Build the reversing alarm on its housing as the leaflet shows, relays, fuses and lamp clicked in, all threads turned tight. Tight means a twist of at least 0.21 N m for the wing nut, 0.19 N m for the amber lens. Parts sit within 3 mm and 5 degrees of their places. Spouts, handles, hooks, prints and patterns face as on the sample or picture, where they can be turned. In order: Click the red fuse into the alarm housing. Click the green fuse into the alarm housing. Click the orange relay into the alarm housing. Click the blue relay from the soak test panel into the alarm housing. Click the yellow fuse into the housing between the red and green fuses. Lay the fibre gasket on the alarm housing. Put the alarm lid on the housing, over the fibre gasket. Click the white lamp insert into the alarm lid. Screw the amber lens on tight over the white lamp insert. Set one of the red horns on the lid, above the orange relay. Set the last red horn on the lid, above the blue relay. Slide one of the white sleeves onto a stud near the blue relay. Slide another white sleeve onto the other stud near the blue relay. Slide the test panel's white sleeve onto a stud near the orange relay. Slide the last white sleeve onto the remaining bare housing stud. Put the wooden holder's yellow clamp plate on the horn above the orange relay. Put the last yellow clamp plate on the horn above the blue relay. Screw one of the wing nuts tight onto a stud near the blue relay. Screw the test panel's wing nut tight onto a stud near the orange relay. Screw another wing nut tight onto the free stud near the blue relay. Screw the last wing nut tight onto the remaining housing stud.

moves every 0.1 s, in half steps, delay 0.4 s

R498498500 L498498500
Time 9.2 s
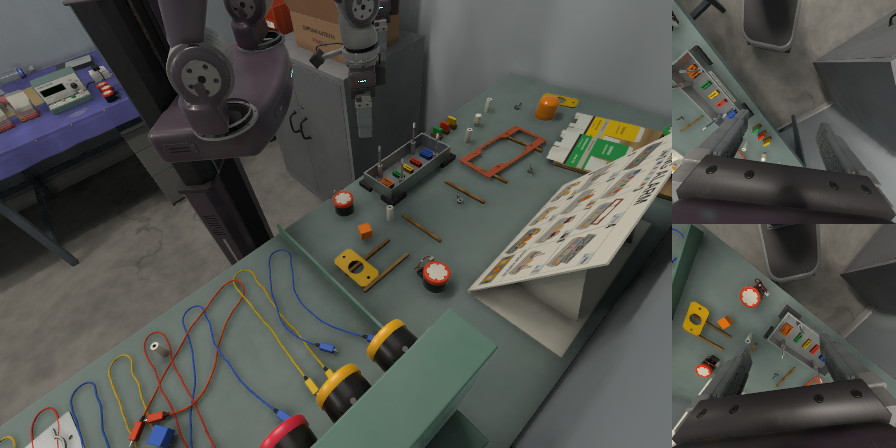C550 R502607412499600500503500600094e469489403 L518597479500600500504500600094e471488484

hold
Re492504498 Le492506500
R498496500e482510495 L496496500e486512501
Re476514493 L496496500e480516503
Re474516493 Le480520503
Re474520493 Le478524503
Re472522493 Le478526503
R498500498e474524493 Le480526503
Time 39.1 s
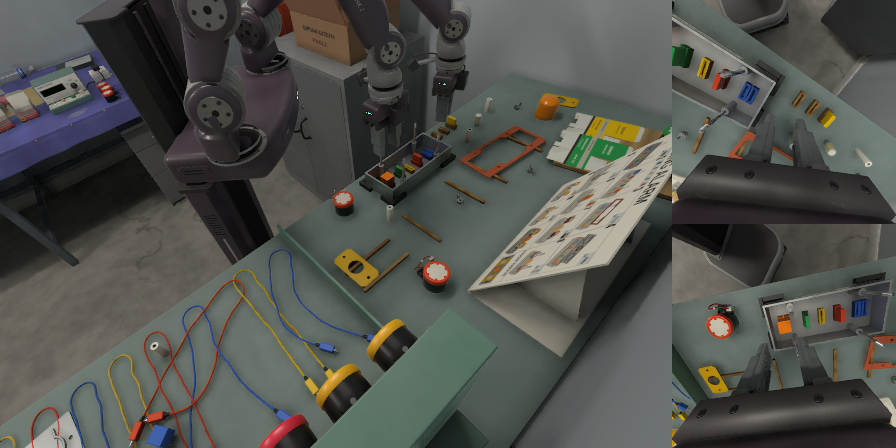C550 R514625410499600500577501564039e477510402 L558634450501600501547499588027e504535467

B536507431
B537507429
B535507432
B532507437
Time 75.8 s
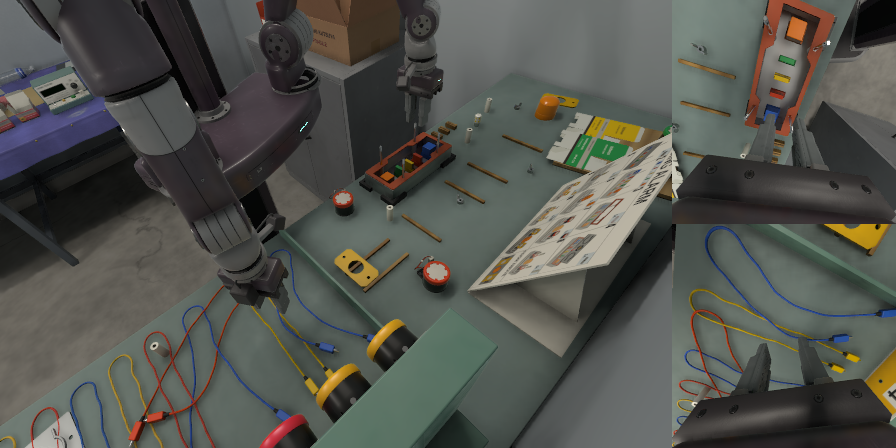C550 R448639317501600502596499472044e435516333 L537624435500600500426500568026e499509445

R402508426498516502500
R402508426498516502500
R402508426498516502500
R402508426498516502504
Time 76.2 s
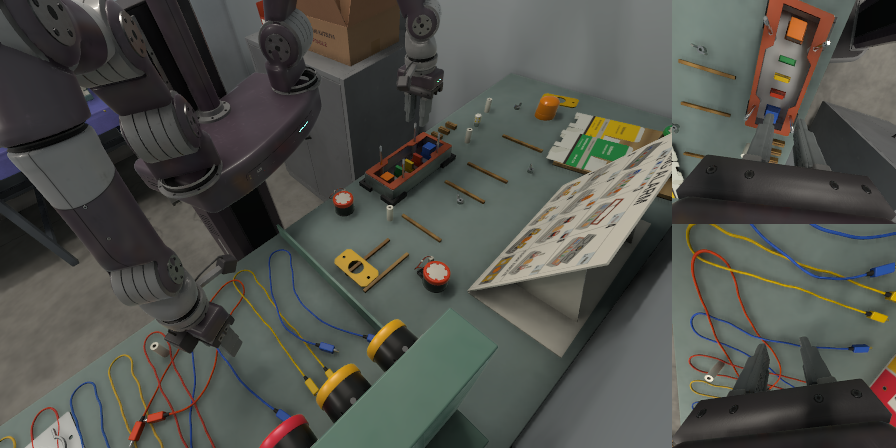C550 R428641300501600502592500460049e421520323 L536624435500600500427500568029e499509445

R402508426498516504500
R404508426498516504500
R404508426498514502500
R404508426498514502504
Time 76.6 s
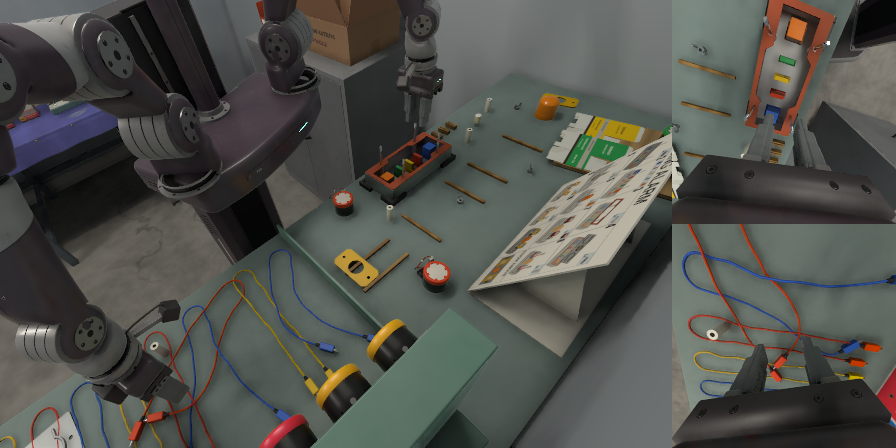C550 R407644283501600501586500450053e407526316 L536624435500600500427500568029e499509445

R413508434498514502500
R423506442498514502500
R442502457498510502500
R463500472498506502500
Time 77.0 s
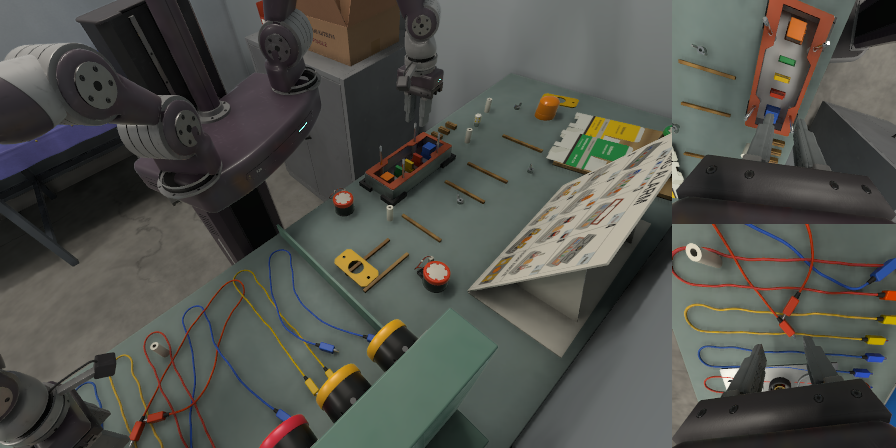C550 R386646267501600501580500440057e396537309 L536624434500600500427500568029e499509445

R483500487
R496498496
hold
hold
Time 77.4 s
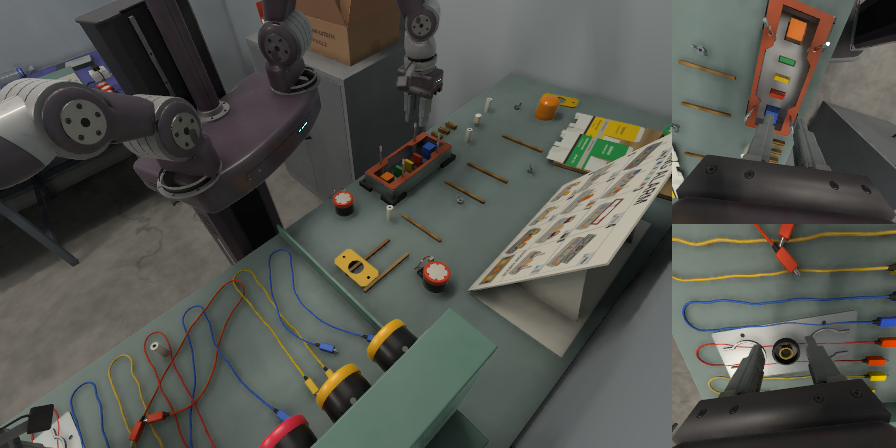C550 R372648255501600501575501434057e389546305 L536624434500600500427500568029e499509445

hold
hold
R502498504
hold
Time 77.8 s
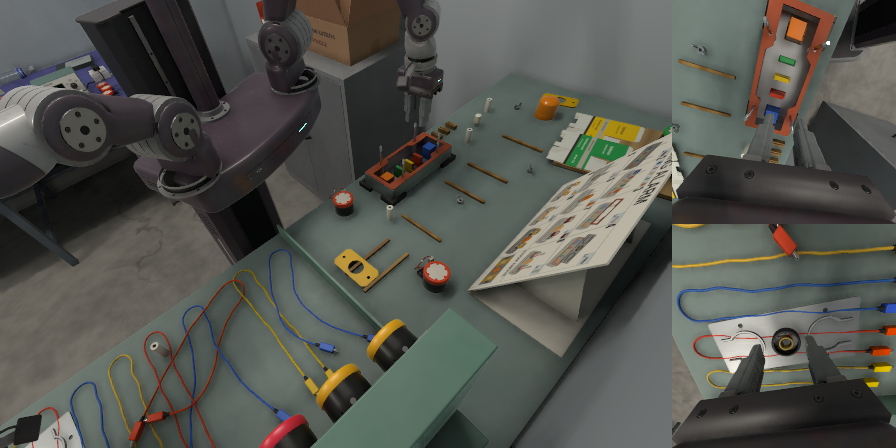C550 R370648254500600501574501433057e389547305 L536624435500600500427500568029e499509445

hold
hold
R498512498
R496528494500502498500
R498532494
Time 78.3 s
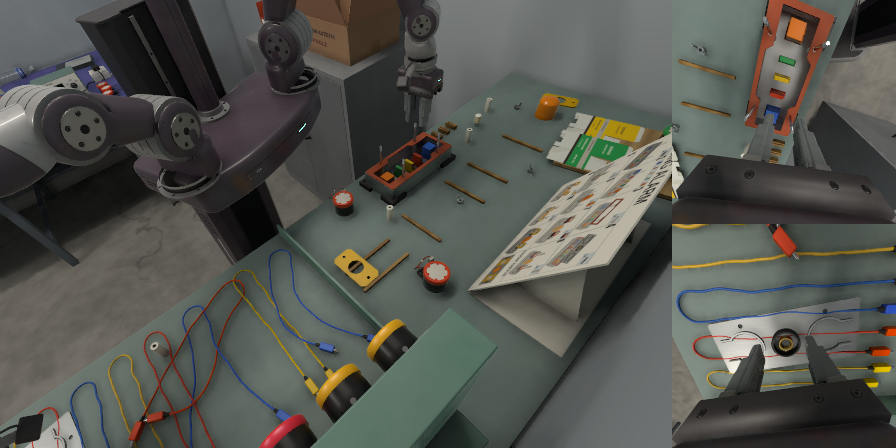C550 R371648254500600501574501433057e389546305 L536624435500600500427500568029e499509445

R498528498
R500516502
hold
hold
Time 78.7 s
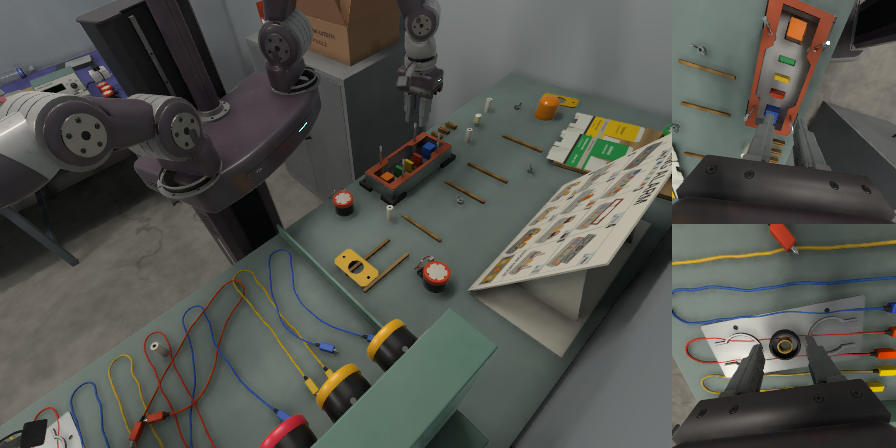C550 R370653253501600501574500432057e388552303 L536624434500600500427500568029e499509445

R500500502498500500460
R500500502500500500460
R500500502500500500460
R500498502500500500490
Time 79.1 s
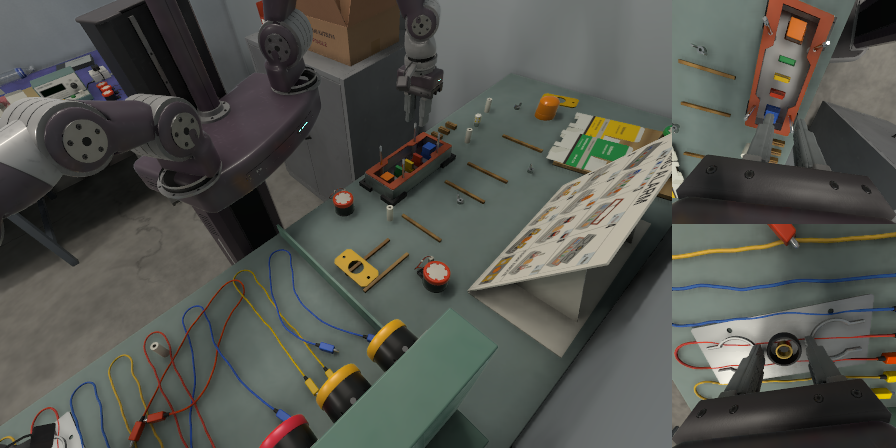C550 R370655253501600501574500432057e388553303 L536624435500600500427500568029e499509445

R500498502500500500490
R500498502500500500490
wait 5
R500480502 L503500516500494500500
R504460508500498500500 L505504532500488500500
R527454531500488500500 L510508552500480500500
R553456558500480500500 L513512571500472500500
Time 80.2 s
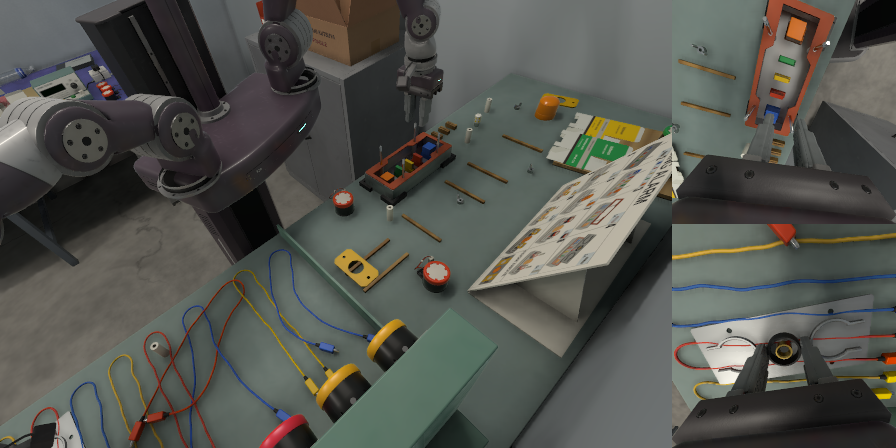C550 R370655253501600501574500433046e388553303 L536624435500600500427500568029e499509445

R572464577500474500500 L516522583500466500500
R580474588500470500500 L516530589500464500500
R584480590502468500500 L516530581502468500500
R584480590502468498500 L511528568502474500500
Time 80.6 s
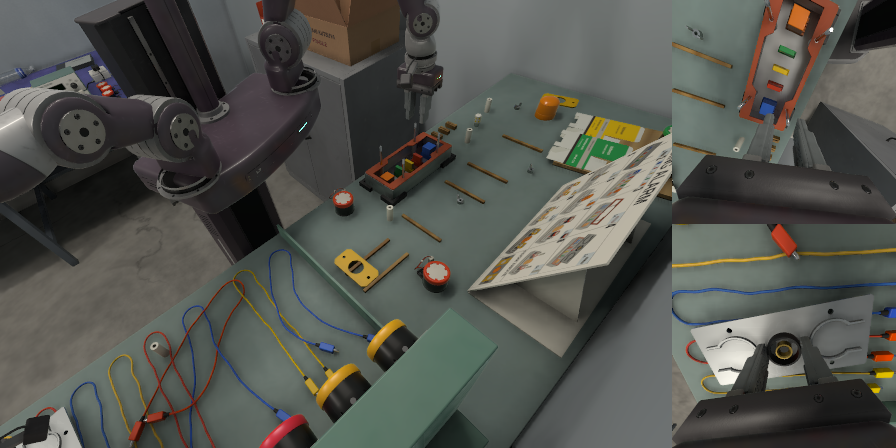C550 R374648257500600500578500437046e392541307 L538625442500600500419500559029e502510450

R582482590502470498500 L508520548502482498500
R582482590502470500500 L505512532502488498500
R584480590502468500500 L501506516
R584480592502468498500 L500502506500498500500
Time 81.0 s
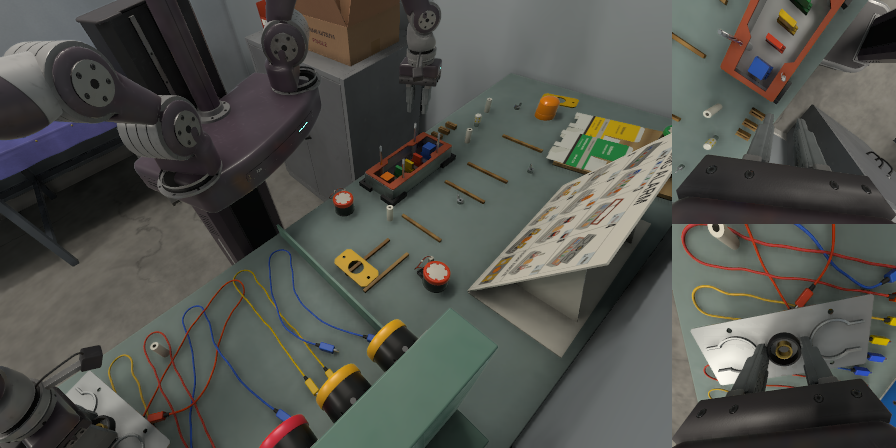C550 R392643276500600500590500456046e402527316 L541632460500600499407500537029e508514460

R584480592502468498500
R584480590502468498500
R584482590502468498500
R582482590502468498500
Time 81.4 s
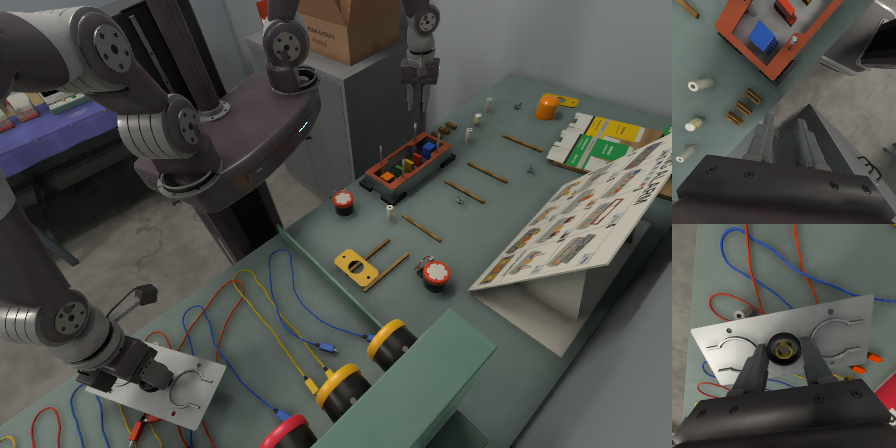C550 R410639296500600500598500479046e413517326 L542634466501600500405501530029e509516462

R582482588502468498500
R582480590502468498500
R584480590502468498500
R584480590502468498500
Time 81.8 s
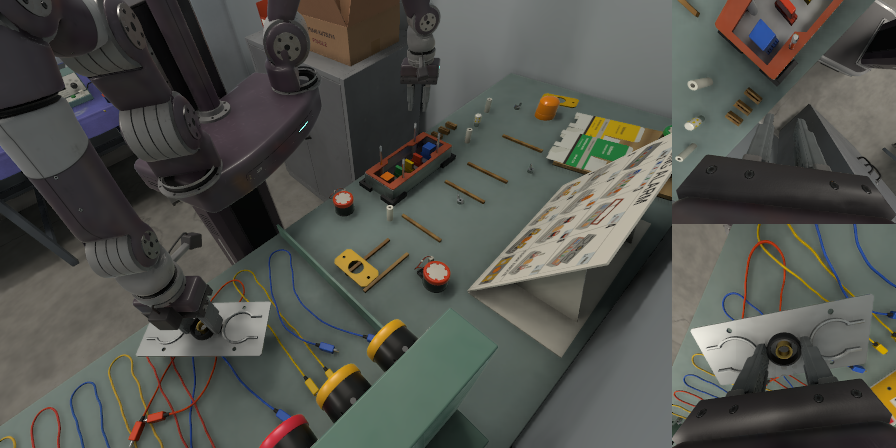C550 R428636316500600500600500503046e424511338 L542634466501600500404501530029e509516462

R584480590502468498500
R584480592504468498500
R584480592504468498500
R582482590504468500500
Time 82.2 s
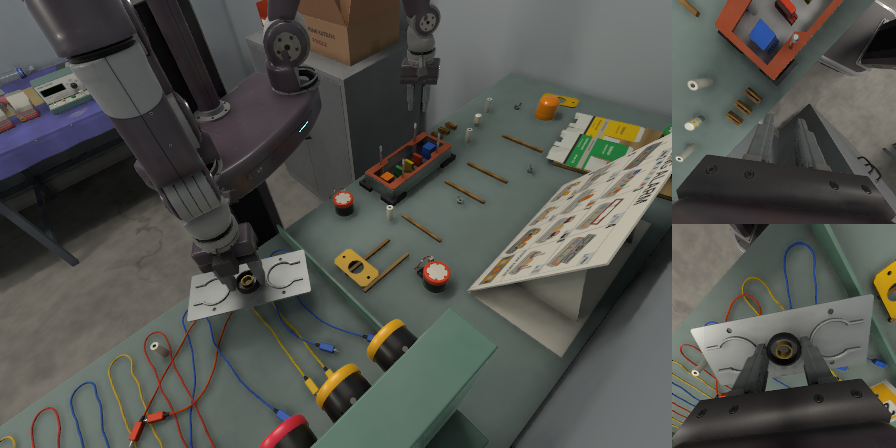C550 R446632335499600500596501527046e435507352 L542634466501600500404501530029e509516462

R582480590504468498500
R584480592502468498500
R584480592502470498500
R584480590504468498500
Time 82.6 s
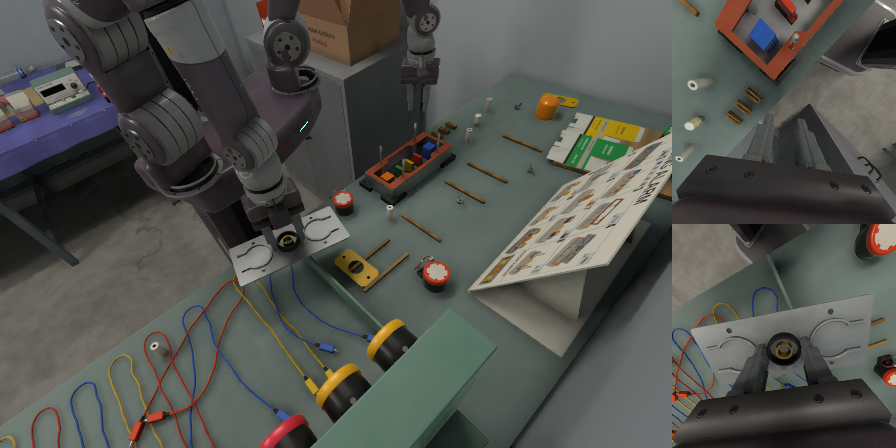C550 R464628355499600500587501549046e442505365 L542634466501600500404501530029e509516462

R582480590504468500500
R582480590502468500500
R578480584502470498500
R570482575502474498500
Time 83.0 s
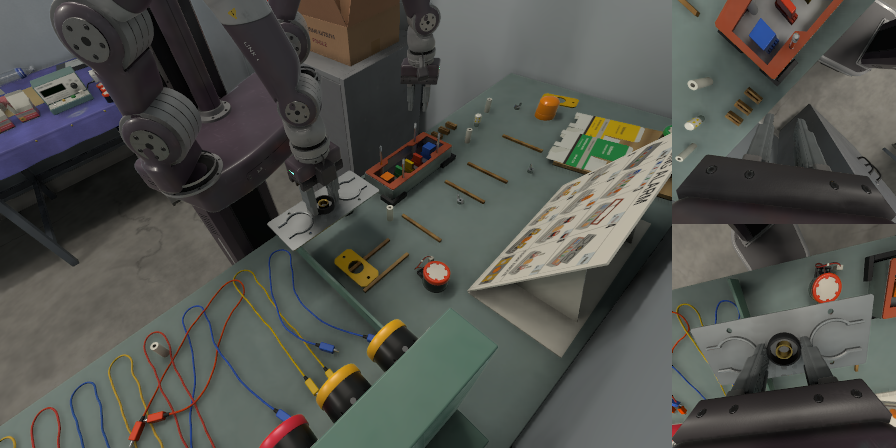C550 R482624374499600500573501568046e449506375 L542634466501600500404501530029e509516462

R551486556502482498500
R530492535502488498500
R515494515
hold
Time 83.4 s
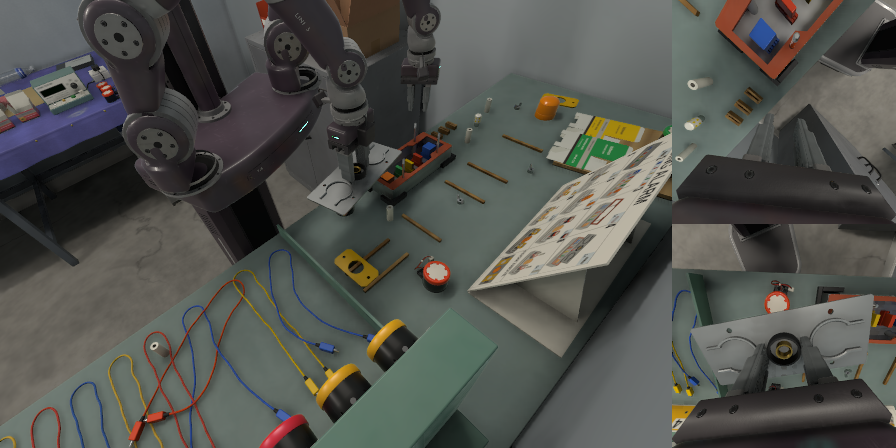C550 R499621393499600500555501583046e457510384 L543634466501600500404501530029e509516462

hold
hold
hold
hold
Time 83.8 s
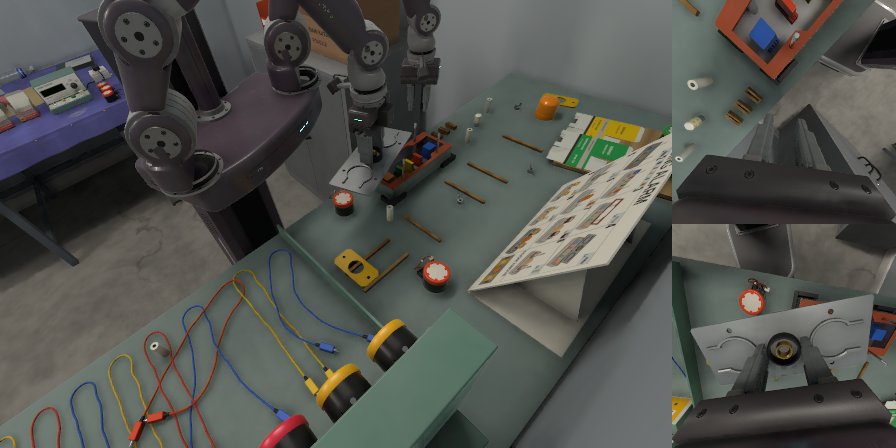C550 R505620400499600500549500587046e459512386 L542634466501600500404501530029e509516462

R496498498 L498496498
hold
R496496498 L496498498
L496498498
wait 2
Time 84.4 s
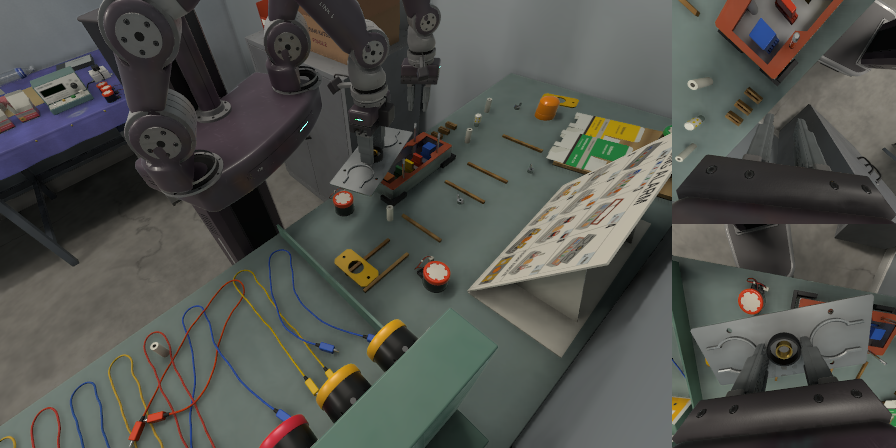C550 R505620400499600500549500587046e459512386 L543634466501600500404501530029e509516462

B500506495
B501517486
B501529476
B502539468
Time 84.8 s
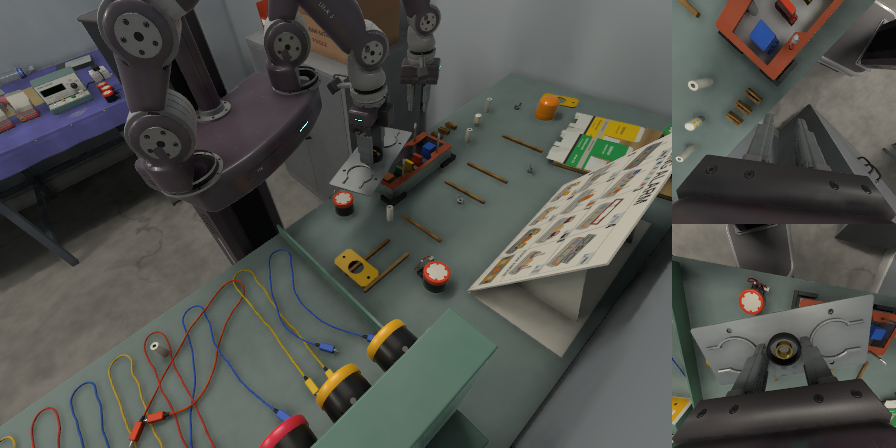C550 R505620400499600500549500587046e459512386 L542634466501600500404501530029e509516462

B502548461
B503555455
B504558452
B504559451
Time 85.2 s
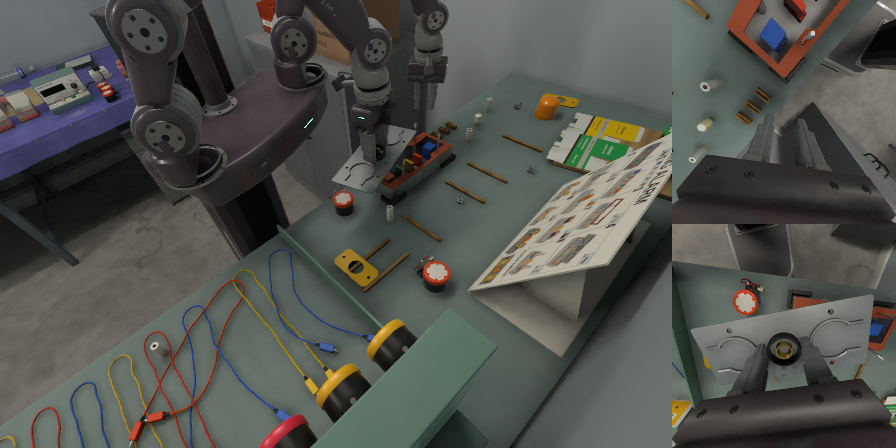C550 R509620403500600501555499584046e463512393 L551634467501600500407501536029e517516466

B503557452
B503553456
B503547461
B502538468
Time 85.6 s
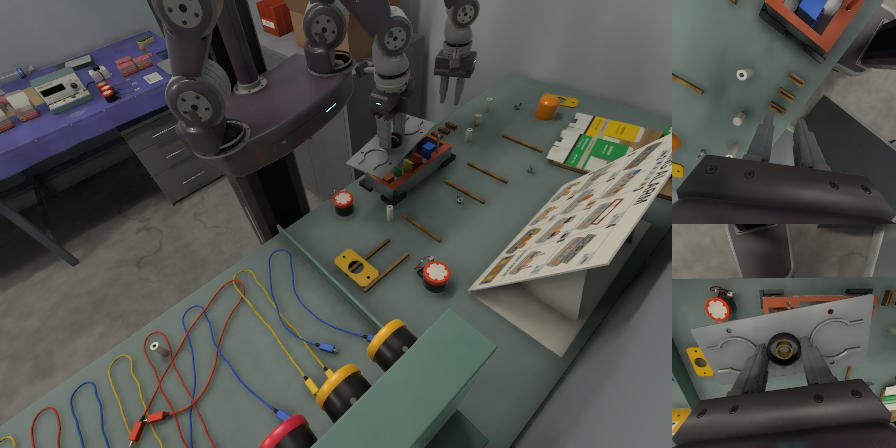C550 R520620413500600501566500575046e472512409 L571634470501600500413501549029e537516473

B501528476
B501517486
hold
hold
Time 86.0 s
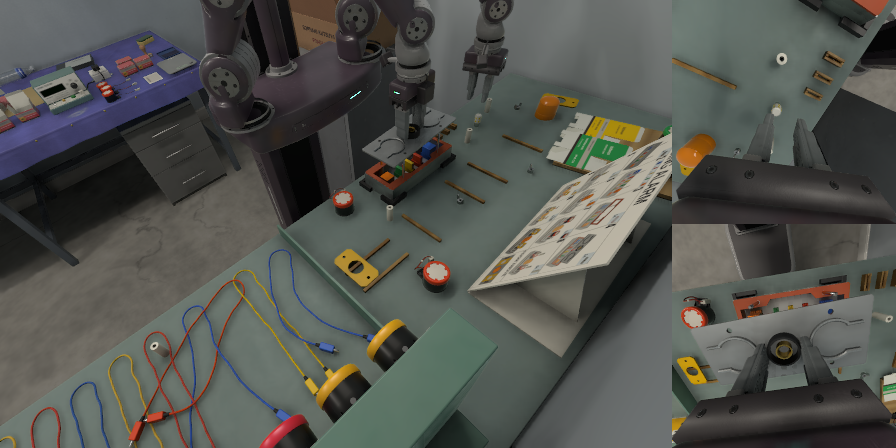C550 R530620419499600501575500566046e482512421 L588634469500600500419501559029e554516476

hold
hold
hold
hold
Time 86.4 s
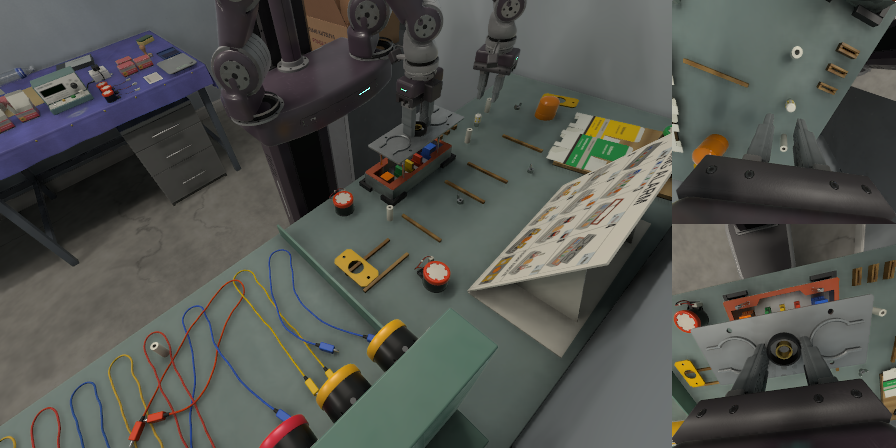C550 R532620420500600501576500565046e484511423 L591634469500600500421501561029e557515477

hold
hold
R496496506
R497496512
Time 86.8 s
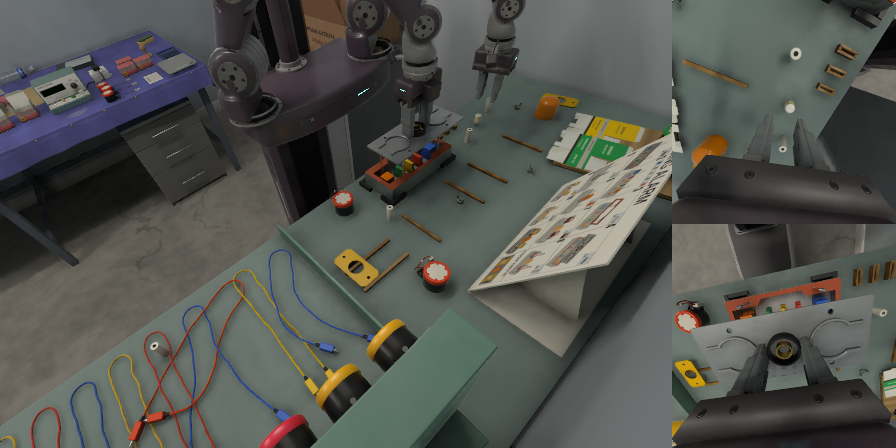C550 R532620420500600501576500565046e484512423 L591634469500600500421501561029e558516477

hold
hold
R498498500
hold
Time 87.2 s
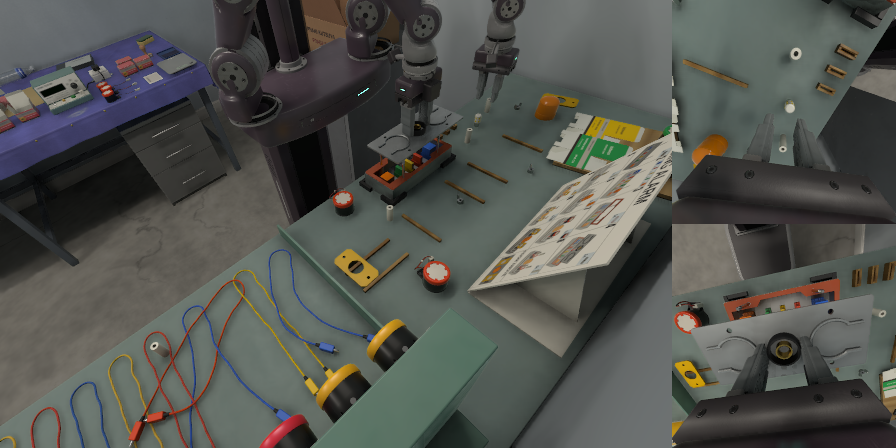C550 R532620421500600501576500565046e484512424 L591634469501600500421501561029e557516477

R496498502
R490506508500498500500
R485518517
R485526517
R487530513
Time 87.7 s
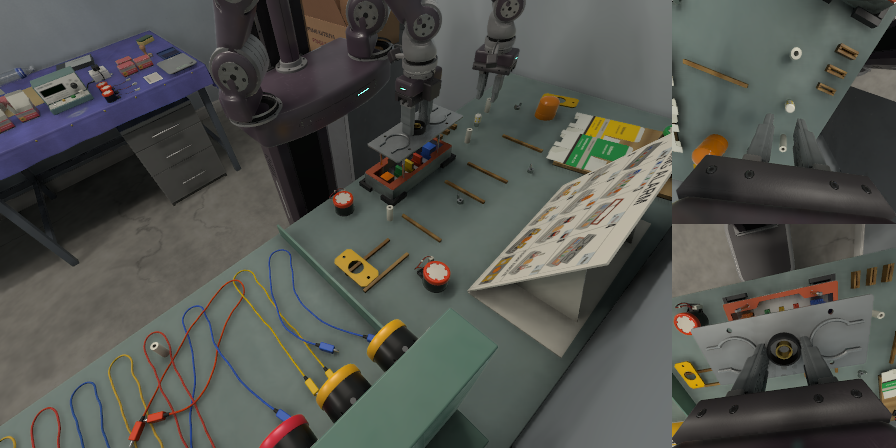C550 R532620421500600501576500565046e484512424 L591634469500600500421501561029e557516477

R490524508
R496516502
R498510500
R496506500
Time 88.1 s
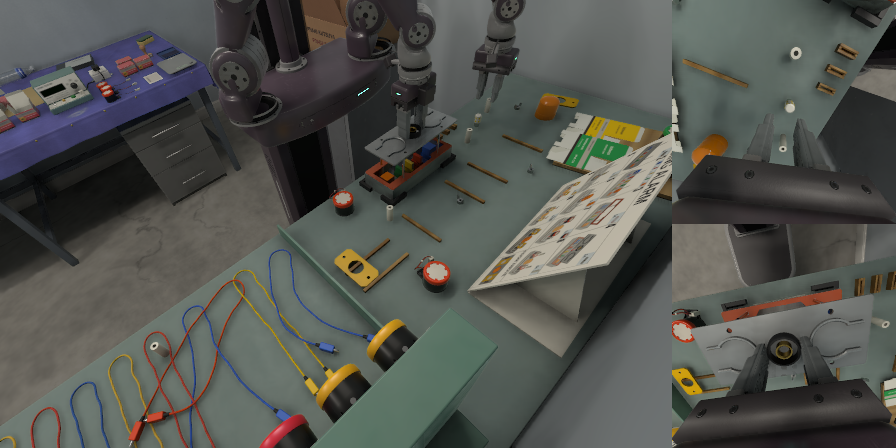C550 R530626424499600501576500565046e486514425 L591634469500600500421501561029e557516477

R496502500
hold
hold
R498508500
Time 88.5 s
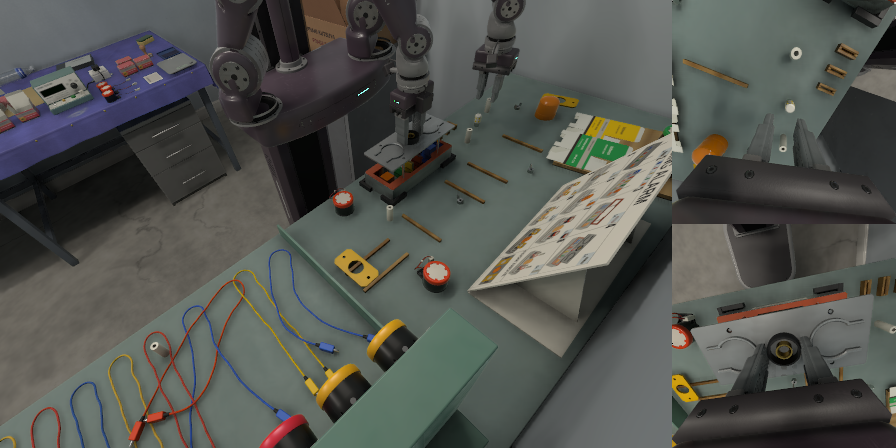C550 R529629425499600501576500565046e488515425 L591634469500600500421501561029e557516477

R498522500
R498528500
R498528500
R496528500
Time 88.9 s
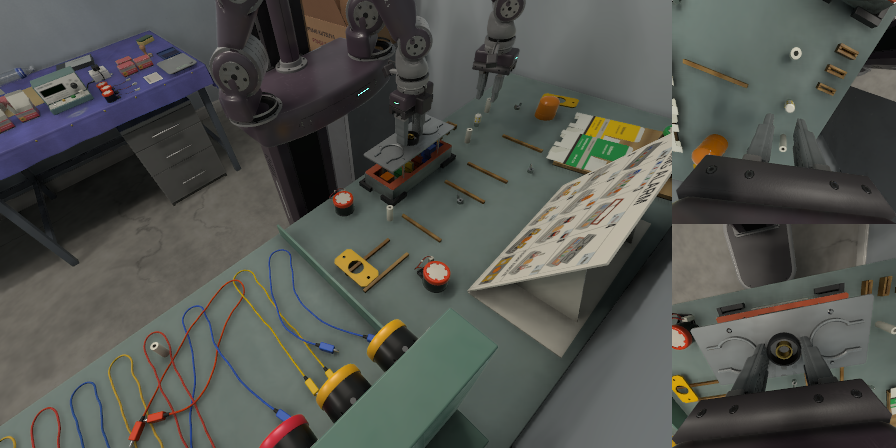C550 R529630425499600501576500565046e489516425 L591634469501600500421501561029e557516477

R496528500
R496524500
R498520500
R498514502
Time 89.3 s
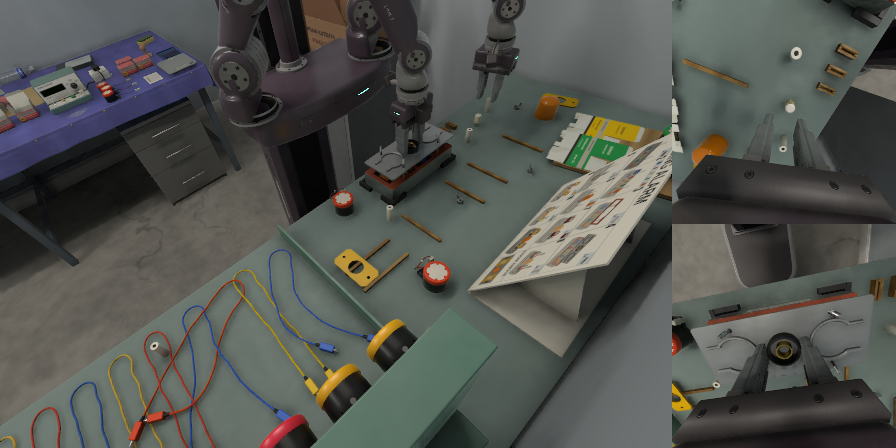C550 R529637425499600501576500565046e493521425 L591634469500600500421501561029e557516477

R496508502
R496502500
hold
hold
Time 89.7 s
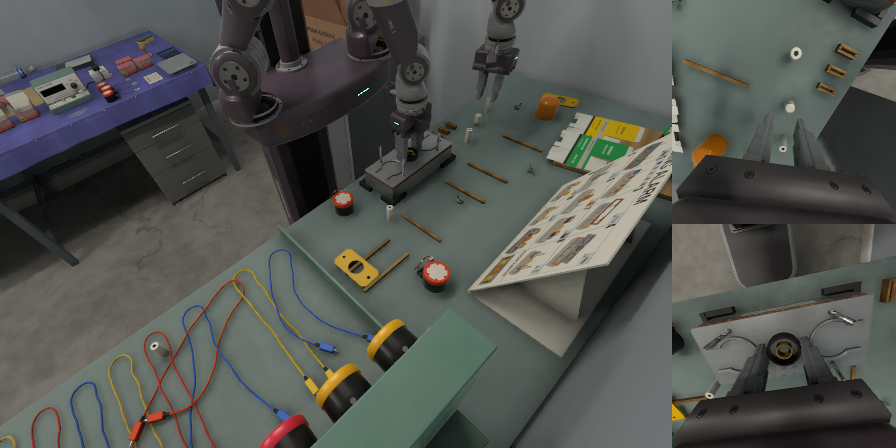C550 R529643425499600501576500565046e496524425 L591634469500600500421501561029e557516477

R498500500500500500510 L498498500
R498500500500500500507
hold
hold
hold
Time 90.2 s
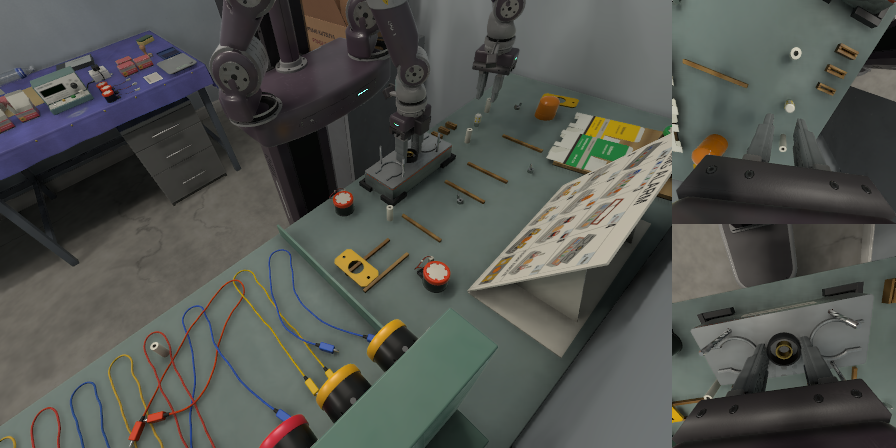C550 R529643425499600501576500565054e496524425 L591634469500600500421501561029e558516477

hold
R496482500 L492512500500502500500
R498458496 L486528503500504500500
R499434476500496498500 L484530503500504498500
R498424450500492498503 L484526503
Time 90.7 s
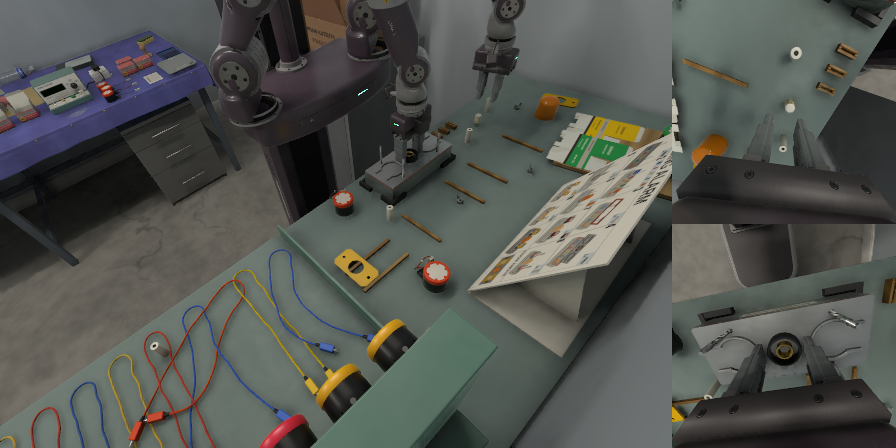C550 R529643425499600500576500565053e496525425 L591634469500600500421501561029e558516477

R496446418500488500500 L488514501500502500500
R499476392500484502503
R500502380498482502500
R502514376498482500500
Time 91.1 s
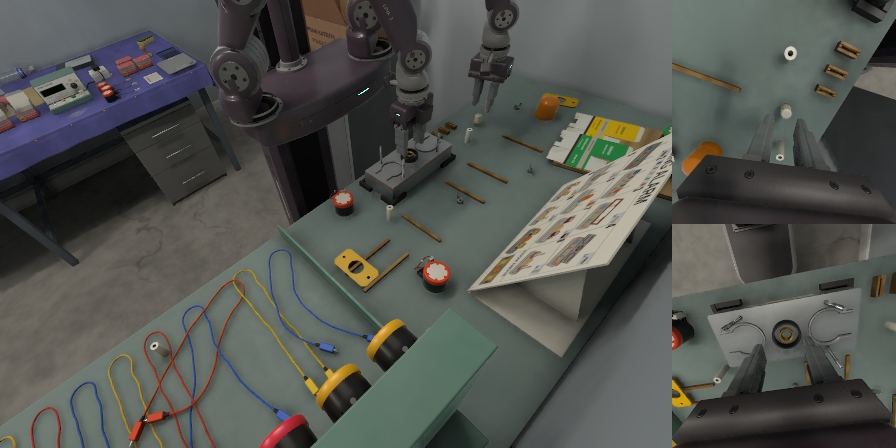C550 R529631419500600501574499568054e489516422 L588641469501600500422501563029e560519476

R498520378498482500500
R496524378498482500503
R498524378498482500500
R498524376498482498500
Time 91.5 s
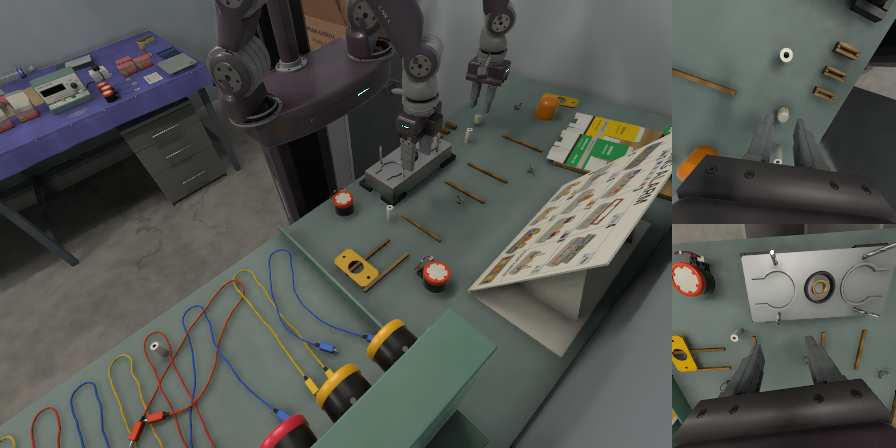C550 R530629395500600502564499576057e488518409 L588641469500600500423501564029e561520476

R498526378496482498500
R498526380496482500500 L498498500
R499524388498484500500
R497520400498486500503
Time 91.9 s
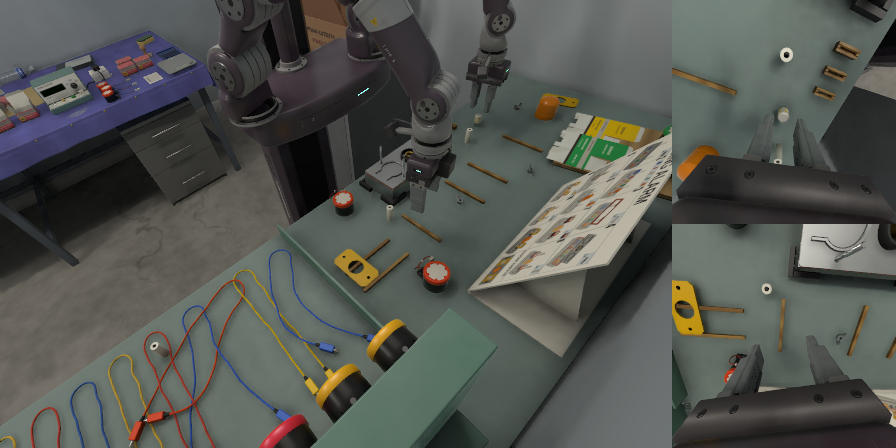C550 R531635368500600502553498585060e490527393 L588641469500600500423501564029e561520476

R497514426498488498500
R498510452498492498500
R499504476
hold
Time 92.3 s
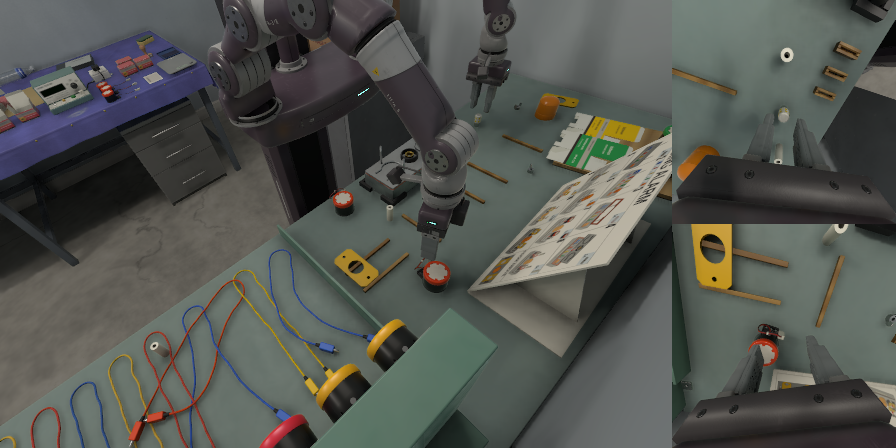C550 R532640344499600502542499591062e491539379 L588641469500600500423501564029e561520476

hold
hold
hold
hold
